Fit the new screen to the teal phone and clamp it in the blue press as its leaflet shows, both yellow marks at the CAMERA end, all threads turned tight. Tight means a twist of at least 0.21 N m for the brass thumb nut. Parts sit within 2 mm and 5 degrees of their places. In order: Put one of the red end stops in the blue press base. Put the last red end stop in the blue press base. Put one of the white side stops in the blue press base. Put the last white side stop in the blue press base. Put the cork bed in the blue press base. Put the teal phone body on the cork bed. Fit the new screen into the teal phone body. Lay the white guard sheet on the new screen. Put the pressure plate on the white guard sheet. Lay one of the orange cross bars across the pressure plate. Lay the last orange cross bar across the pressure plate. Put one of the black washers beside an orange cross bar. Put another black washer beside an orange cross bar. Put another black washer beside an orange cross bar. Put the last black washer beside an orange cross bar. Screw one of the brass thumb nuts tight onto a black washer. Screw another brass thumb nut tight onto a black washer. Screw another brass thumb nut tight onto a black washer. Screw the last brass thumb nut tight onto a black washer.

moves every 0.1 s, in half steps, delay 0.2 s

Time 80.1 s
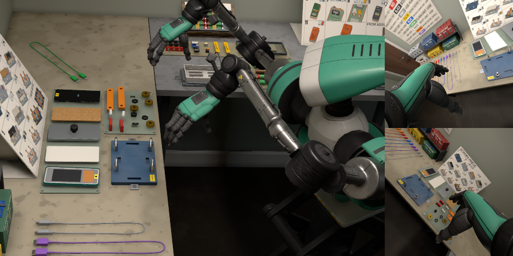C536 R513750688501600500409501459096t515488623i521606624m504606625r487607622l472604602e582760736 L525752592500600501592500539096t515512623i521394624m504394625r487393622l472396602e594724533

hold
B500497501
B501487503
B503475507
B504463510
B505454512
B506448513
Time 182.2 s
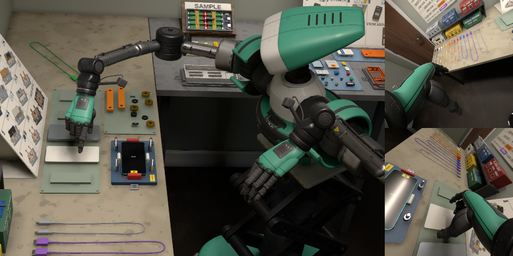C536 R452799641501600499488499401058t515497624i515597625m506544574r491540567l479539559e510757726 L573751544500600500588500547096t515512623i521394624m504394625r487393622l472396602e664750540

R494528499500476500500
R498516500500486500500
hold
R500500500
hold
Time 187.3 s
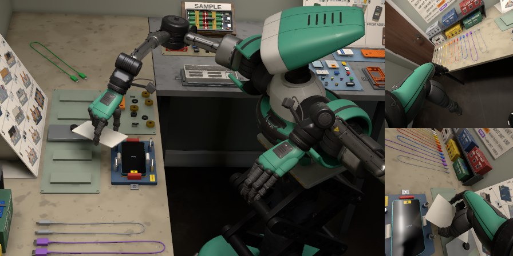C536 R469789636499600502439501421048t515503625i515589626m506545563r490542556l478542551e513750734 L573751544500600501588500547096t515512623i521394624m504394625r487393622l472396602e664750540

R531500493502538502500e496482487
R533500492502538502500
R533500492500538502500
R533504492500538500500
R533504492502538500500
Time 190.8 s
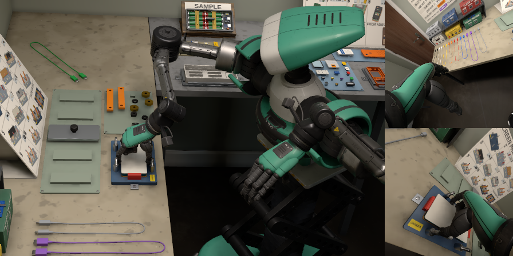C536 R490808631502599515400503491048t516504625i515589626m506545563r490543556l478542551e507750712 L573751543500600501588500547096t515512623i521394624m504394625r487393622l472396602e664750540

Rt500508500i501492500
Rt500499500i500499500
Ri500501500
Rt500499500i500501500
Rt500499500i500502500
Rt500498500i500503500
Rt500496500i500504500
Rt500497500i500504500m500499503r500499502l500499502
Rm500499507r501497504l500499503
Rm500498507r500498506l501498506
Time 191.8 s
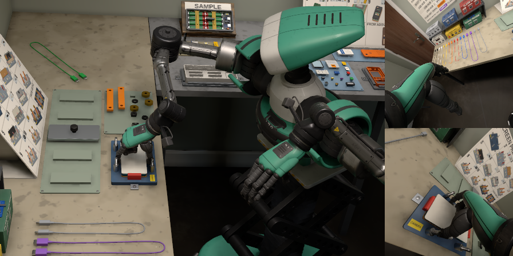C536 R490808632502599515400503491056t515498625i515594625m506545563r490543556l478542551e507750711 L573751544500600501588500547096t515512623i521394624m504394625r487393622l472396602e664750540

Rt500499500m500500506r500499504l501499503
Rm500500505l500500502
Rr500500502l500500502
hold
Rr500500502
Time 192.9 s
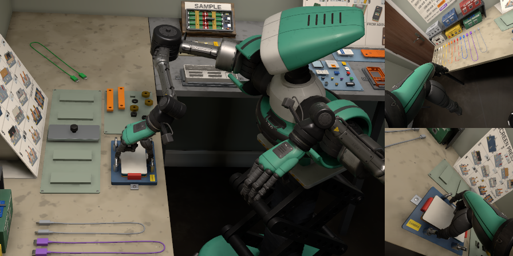C536 R490803632502599515400503491058t515497625i515596625m506543574r490540565l478540559e507748712 L573751543500600501588500547096t515512623i521394624m504394625r487393622l472396602e664750540

R500464500
R500482500
hold
hold
hold
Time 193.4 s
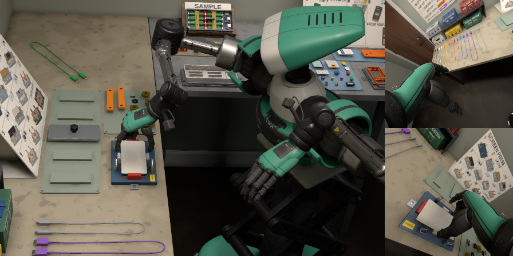C536 R490793632502599515400503491058t515497625i515596625m506543574r490540566l479539560e508744712 L573751544500600501588500547096t515512623i521394624m504394625r487393622l472396602e664750540

B496502500
B486506500
B472512499
B463517499
R513492502 B461518499
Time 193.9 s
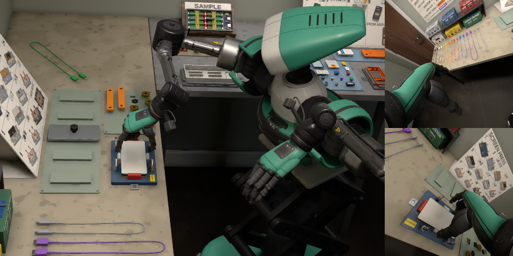C536 R492794632502599515401504491058t515497625i515596625m506543574r490540566l479539560e510744712 L575752544501600501588499547096t515512623i521394624m504394625r487393622l472396602e666750541

B468514500
B481508500
hold
hold
hold
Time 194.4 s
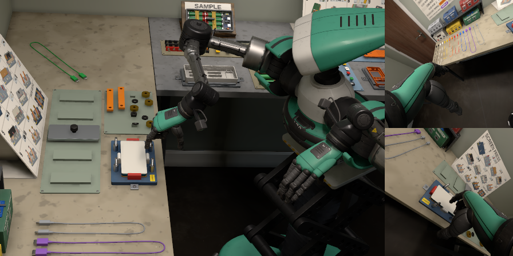C536 R511793634501599515400502491058t515497625i515596625m506543574r490540566l479539560e528743714 L595751545499600500588501547096t515512623i521394624m504394625r487393622l472396602e684750542

hold
hold
hold
hold
hold
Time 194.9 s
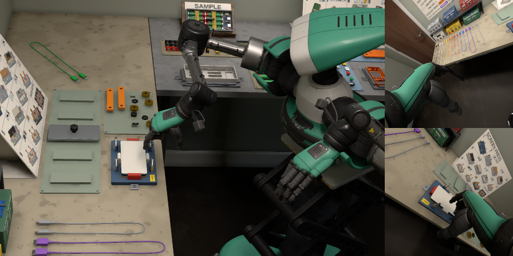C536 R510793634502599515400503491058t515497625i515596625m506543574r490540566l479539560e528743714 L594751545500600500588500547096t515512623i521394624m504394625r487393622l472396602e684750542

hold
hold
Ri500501500
Rt500499500i501502500m500500506
Rt500496500i504505500m499504523
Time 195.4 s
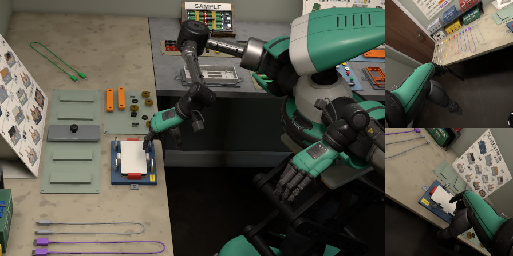C536 R510793633502599515400503491058t515497625i515596625m506543574r490540566l479539560e528744714 L593751545500600501588500547096t515512623i521394624m504394625r487393622l472396602e684750542

Rt500493499i506507499m498527543
Rt500493499i507507499m499552544
Rm500557526
Rm502533506
Rm502517499
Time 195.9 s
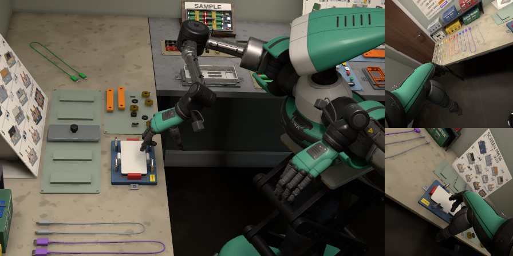C536 R510793633502599515400503491088t515489624i522605624m504580624r490540566l479539560e528744714 L593751545500600501588500547096t515512623i521394624m504394625r487393622l472396602e684750542

hold
R498500502t500506501i500495501m500496500
R481496509t500511501i500489501m500488500
R459492521498500500500t500515501i500486501m500488500
R433492534496500501500t500512500i500488500m500488500
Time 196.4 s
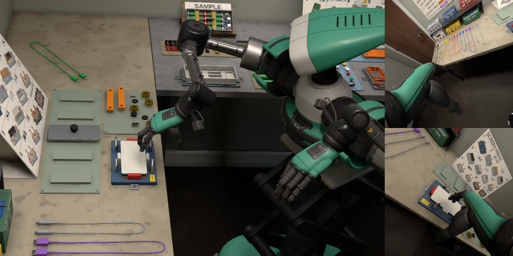C536 R509794634502599515400503491095t515492624i524603625m506602625r490540566l479539560e528744714 L593751545500600501588500547096t515512623i521394624m504394625r487393622l472396602e684750542

R416494543496500501500t500512500i500488500m500488500
R407496547496500501500t499513500i500488500m500488500
R403498550494500501500t500513500i500488500m500488500e509508537
R403498550494500501500t500511500i500488500m500488500e511502537
R403498550492500501500t500502500i500498500m500498500
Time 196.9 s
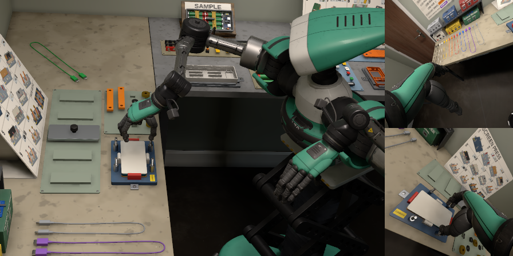C536 R490792643502599512400503491054t515513625i524582625m506582625r490540566l479539560e529745723 L593751545500600500588500547096t515512623i521394624m504394625r487393622l472396602e684750542

R403498550492500501500t501513498i500493499m500494499r500500498l500501498
R404500552494500501500t500501500i500498500m500498500r500501500l500501500
R403498550494500503500t500506499i500495499m500495499r500500499
R403500548494500503500t499497501i500500501m500500501r500500501l500499501
R410504544494500503500
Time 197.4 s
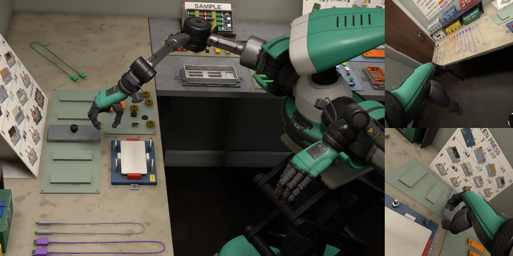C536 R467792654502600506400503491032t516525624i524572625m506572625r490540565l479540559e531747729 L593751545500600500588500547096t515512623i521394624m504394625r487393622l472396602e684750542

R420508541494500503500i500501500e496500487
R433514534t500499500e495504485
R448516526496500503500e493510483
R468524514e494516487
R483522507e497508494
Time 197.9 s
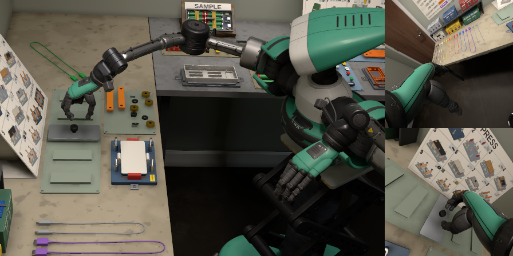C536 R444795666502600502400502490035t515522625i524571625m506572626r490540566l478539560e530749726 L593751545500600500588500547096t515512623i521394624m504394625r487393622l472396602e684750542

R494516503
R498506500
hold
hold
hold
hold
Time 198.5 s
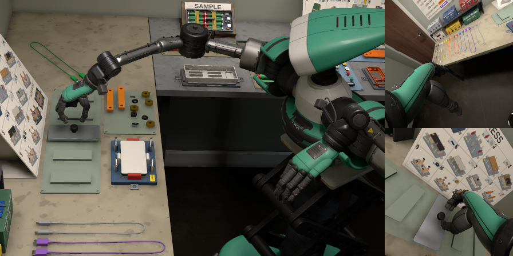C536 R440799667501600501400501490035t515522624i524572625m506572626r490540566l478539560e529751724 L593751545500600500588500547096t515512623i521394624m504394625r487393622l472396602e683751542

hold
R502508498498500498500
R503518495495500497500
R501526496
R500528498
R500524500
R502516502
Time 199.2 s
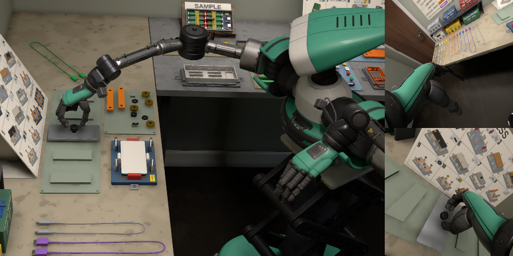C536 R440803666502600499400502490035t515522624i524572625m506572626r490540566l478539560e529753724 L593751545500600500588500547096t515512623i521394624m504394625r487393622l472396602e683751542

R502508502
hold
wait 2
Rt500506500i500495501m500494500
Rt500512500i500490501m500488500
Rt500512500i500488500m500487500
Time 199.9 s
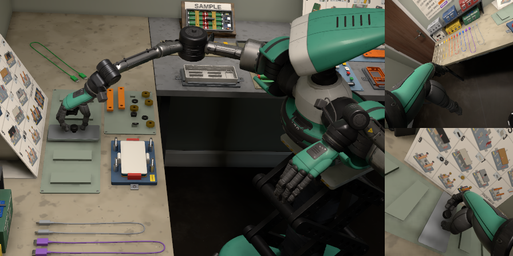C536 R440806666502600499400502491035t515522624i524572625m506572626r490540566l478539560e529754724 L593751545500600500588500547096t515512623i521394624m504394625r487393622l472396602e683751542

Rt500504499i500497499m500497499
Rt501508497i499497498m500496497r500500498l501501498
Rt502516494i499495497m499494495r500500497
Rt502518494i499493497m499492496l501500497
Rt501514496i499493498m500493497r500500497l501500497
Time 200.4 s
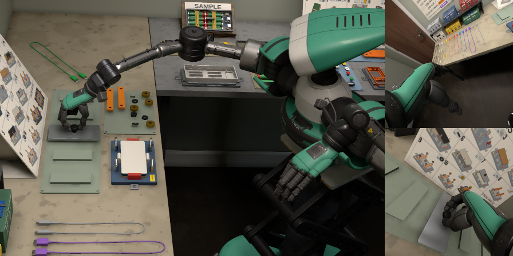C536 R440806666502600499400502491018t515530624i524563625m506564626r490540566l479539559e529754724 L593751545500600501588500547096t515512623i521394624m504394625r487393622l472396602e683751542

Rt501510497i499495499m500494498r500500497
Rr500500497l500500498
Rr500500497l500500498
Rl500500498
Rr500501497l500501498
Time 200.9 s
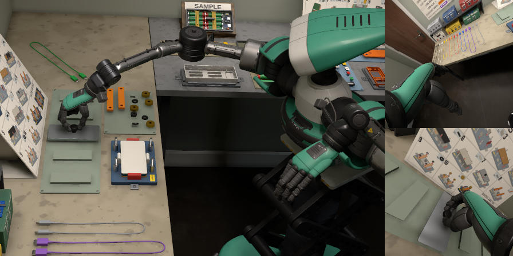C536 R440806666502600499400502491017t515532624i524563625m506564625r490540561l479539555e529754724 L593751545500600500588500547096t515512623i521394624m504394625r487393622l472396602e683751542

hold
hold
R500496500t500511497r500501499l500501499
hold
R502496500
R502496500r499501499l500501499
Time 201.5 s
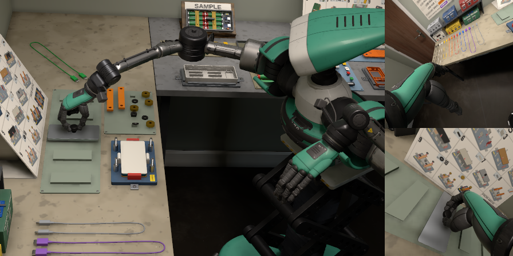C536 R440806666502600499400502491017t515532624i524563625m506564625r490541557l478541552e529754724 L593751545500600501588500547096t515512623i521394624m504394625r487393622l472396602e683751542

hold
R500492500
R502472500500492500500
R506448497500480500500
R515434493500470500500t501512497i499494499r500501500
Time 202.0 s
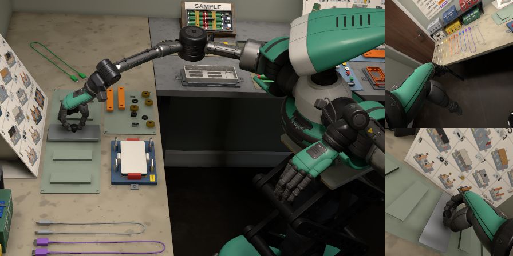C536 R440805666502600499401502490017t515532624i524563625m506564625r490542556l478542551e529754724 L593751545500600501588500547096t515512623i521394624m504394625r487393622l472396602e683751542

R522434488500464500500t501514496i499493498m500493497
R532446484500462500500t501515495i499492498m500492497
R537458479500462500500t501516495m500491497
R541470477500460500500t501517494i499491497m500490496e510490521
R544478474500460498500
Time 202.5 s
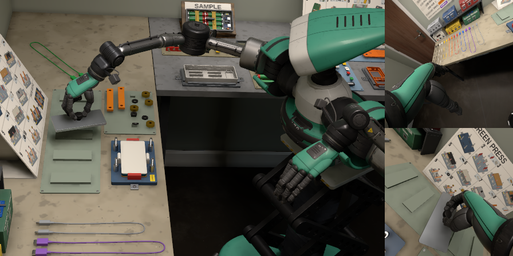C536 R446791664502600499408502462016t514532624i524563625m506564625r490543556l478542551e530751728 L593751545500600501588500547096t515512623i521394624m504394625r487393622l472396602e683751542

R544486476500460498500
R544492474500460500500
R543494476500462500500
R544496476500462498500
R544498476500460498500
